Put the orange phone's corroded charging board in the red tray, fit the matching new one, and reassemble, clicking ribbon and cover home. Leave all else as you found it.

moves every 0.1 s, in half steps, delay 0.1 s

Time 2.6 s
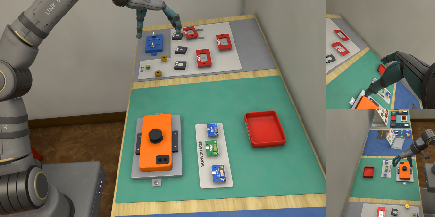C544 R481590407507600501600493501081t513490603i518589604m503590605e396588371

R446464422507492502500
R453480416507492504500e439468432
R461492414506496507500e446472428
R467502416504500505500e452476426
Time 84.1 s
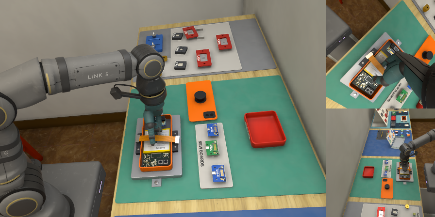C544 R473641361494574433507567574015t513519604i513558605m506536559e407577339

R502496514i500506500m500500502
R501496516
R501496518i499505501
R500490515
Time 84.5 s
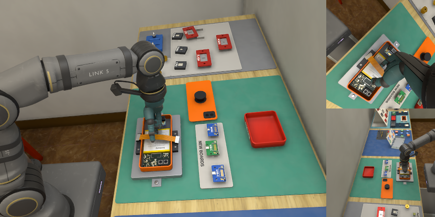C544 R473640364494574433507567574020t513516604i513562605m506536562e408578340

R501480510
R501470502508500500500
R501462498514500498500i500499500
R500470494514500498500i500498500
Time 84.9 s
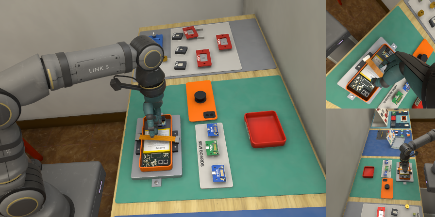C544 R473638365494575434507566575022t512516604i512565606m506536562e408578340

R501480496
hold
Ri500499500
hold
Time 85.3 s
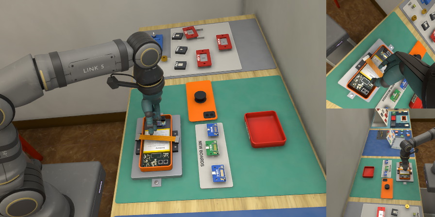C544 R473635365495578438508562578021t512516604i512563606m506536562e406577339

hold
R502500508510524491500t500494500i500505500
R503502516518550482500i500506500
R505504524526572474500
R503504526529582469500
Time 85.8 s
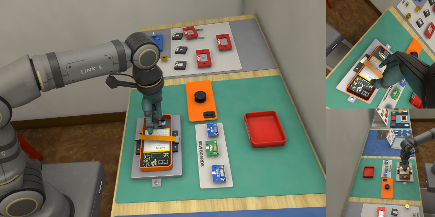C544 R473635366491581443521558579028t512511604i512567606m506536562e405577338

R504504528530586468500
R504504528530586468500
R502504529530586468500
R501504527530586466500
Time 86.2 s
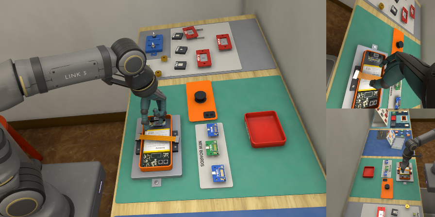C544 R473636371484591461561540568030t512510604i512569606m506536562e398576335

R501506527532588466500
R501506527532588466500
R500506529532588466500
R500508529530584468500
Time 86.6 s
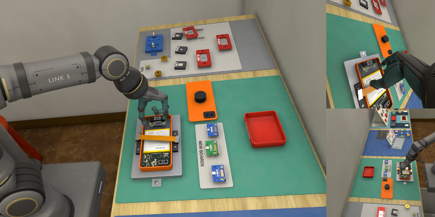C544 R473637376487598483591518538030t512510604i512569606m506536562e391575332

R499508532525572472500
R501508531521556477500
R501506525515536485500
hold
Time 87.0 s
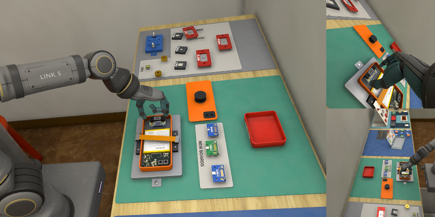C544 R473639381498600498600502504030t512510604i512569606m506536562e387575332

hold
R501500502
hold
hold
R500508500
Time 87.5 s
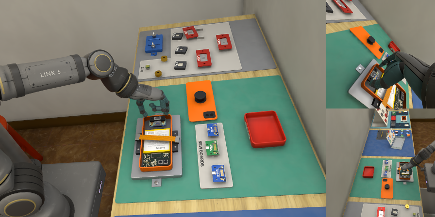C544 R473639383500600501600500498030t512510604i512569606m506536562e387575333

R501516502498500501500
R501522502
R501524502
R500522500
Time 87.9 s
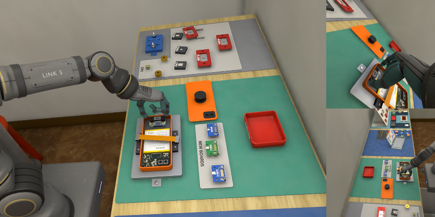C544 R473641383500600500600500498030t512510604i512569606m506536562e388575333

R502520499
hold
hold
hold
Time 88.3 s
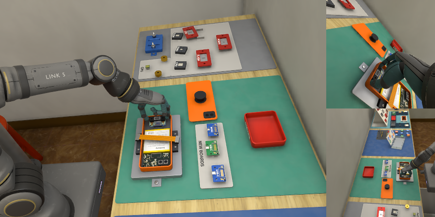C544 R473644384500600500600500498029t512511604i512569606m506536562e389575334

Rt501498501
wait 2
Rt500504500i500495500
hold
Ri500495500
Rt500500499i500499500
Rt501504499i501495499m500500499
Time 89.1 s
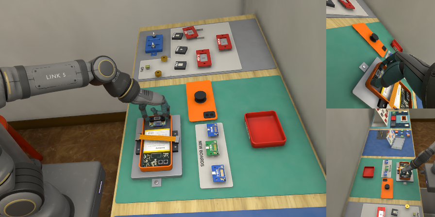C544 R473644384500600500600500498026t512513605i512567606m506536562e389575334

Rm500500498
hold
R499496498m500500498
R499494498t500503500m500500498
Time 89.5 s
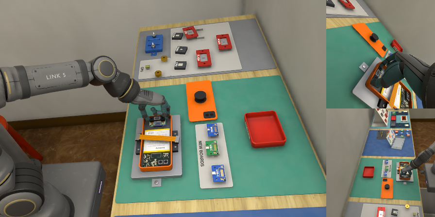C544 R473644384500600500600500498025t513514604i513566605m506536560e389575334

R499490498
R501486498
R501482498
R501474498
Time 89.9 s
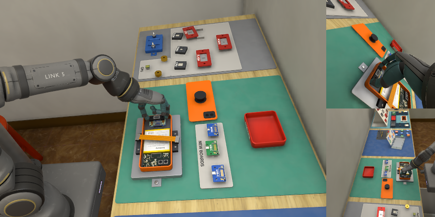C544 R473643383500600500600500498026t513513605i513566605m506536558e388575334

R501464504
R502462520
R503466545
R503478574
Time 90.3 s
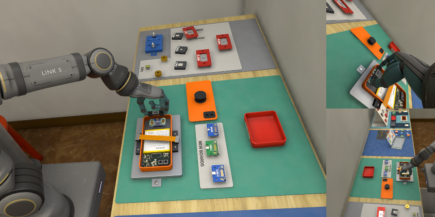C544 R473638385500600500600500498026t513513605i513566605m506536558e388575333

R503490597
R504510601
R502536585
R503556560
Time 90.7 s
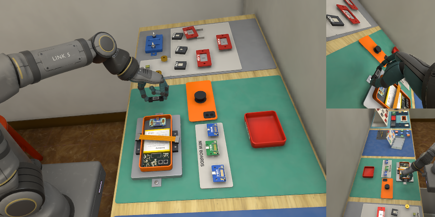C544 R474637398500600499600500498026t513513605i513566605m506536558e395575337

R501566533
R500562515
R501550504
R499534498
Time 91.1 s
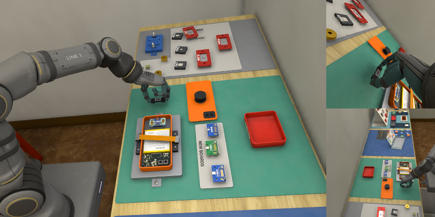C544 R474646404500600500600500498026t513513605i513566605m506536558e402577341

hold
R501508498
hold
hold
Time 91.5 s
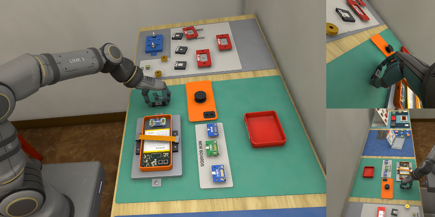C544 R474649404500600500600500498026t513513605i513566605m506536558e403577342

hold
Rt500502500i500498500
Rt500501500i500501500
Rt500499500
Rt500498500i500502500
hold
R499500498t500498500i500501500
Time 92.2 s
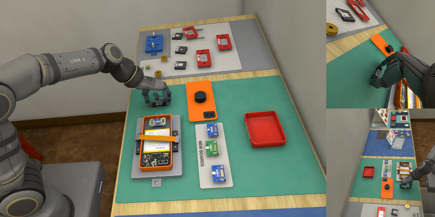C544 R474649404500600500600500498027t513512605i513568605m506536558e403577342

R499494498t500498500
R499482498t500497500
R499478498
R501480498t500499500m500500502
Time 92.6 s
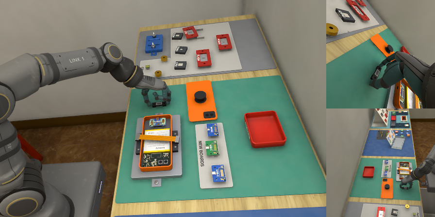C544 R474648404500600500600500498030t513510605i513568605m506536558e403577342

Rm500500503
hold
Rm500500502
hold
hold
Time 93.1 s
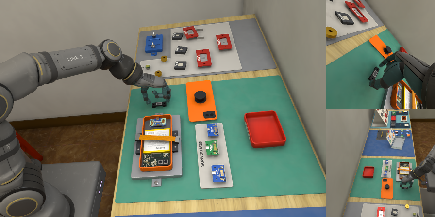C544 R474646404500600500600500498030t513510605i513568605m506536562e403577341

R500482494t500505500i500496500
R501466487500496500500
R501450468500494500500t500502500i500498500
R501446446501492502500t500502500i500498500
R503456418501490502500t501507499i501493499m500500499
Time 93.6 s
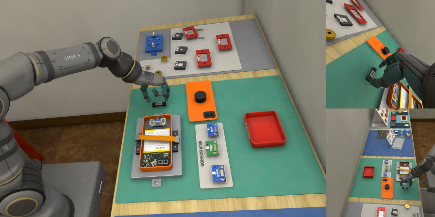C544 R474643402500600500600500499025t513513605i513565605m506536562e401576340

R503472395500488500500t500502500i500498500m500500501
R503490389500488500500t500499500i500501500
R501500396500488500500
R500514421500490500500
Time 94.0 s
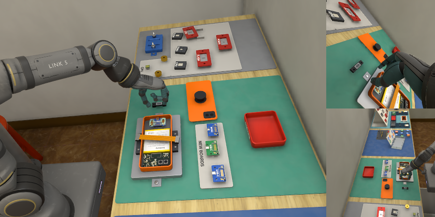C544 R474638389500600500600500505021t513516604i513562605m506536562e390575335

R502522448
R500522473
hold
R501506496500498500500
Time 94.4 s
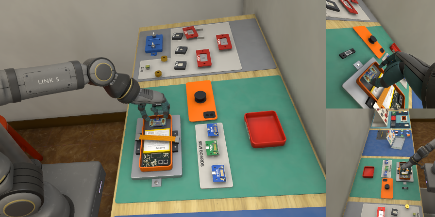C544 R474640380500600500600500509023t513514604i513564605m506536563e385576332

hold
hold
hold
R502506499
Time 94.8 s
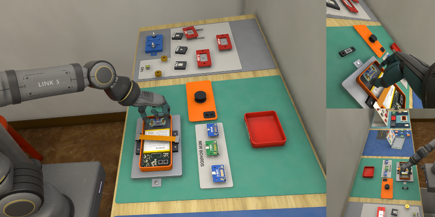C544 R474641379500600500599500510023t513514604i513564605m506536563e385576332

R504510499
R504516499
R502516499
R501514498
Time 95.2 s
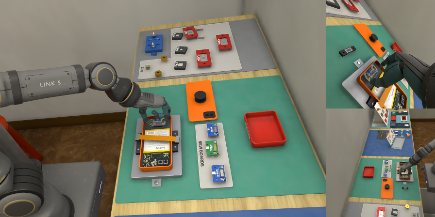C544 R474642379500600500599500510023t513514604i513564605m506536563e385576332

R501512498
R501510496
R501510496
R500506494
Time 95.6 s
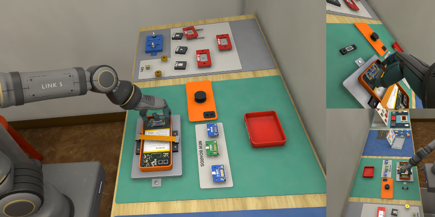C544 R474644379500600500599500510023t513514604i513564605m506536563e386575332

R502506493
R502504493
Rt499500500
hold
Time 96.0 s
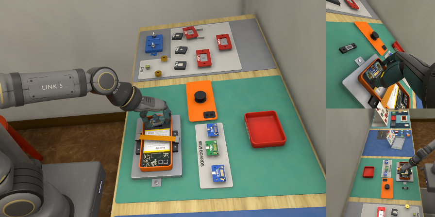C544 R474645378500600500599500510023t513514604i513564605m506536563e386575332

hold
R498498501500504500500t500503500i500498500
R495496506501506502500t500508500i500492500
R495494506501510510500t500511500i500489500
R497492505500512521500t500504500i500497500m500500499
